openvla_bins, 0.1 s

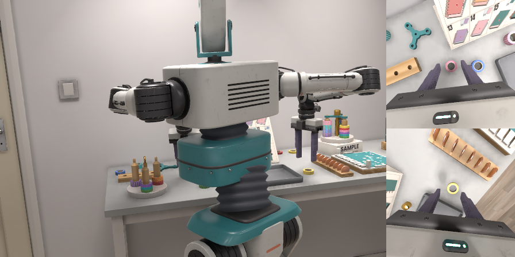R 476 118 1589, 5 98 18, 55 13 -82, 66. L -23 149 1622, 7 86 51, 100 -4 -7, 66. Base. Camera 509, -5 -98 -19

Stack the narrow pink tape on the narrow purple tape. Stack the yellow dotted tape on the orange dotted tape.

130 131 128 128 128 128 131 128 128 128 128 128 128 131 128 128 128
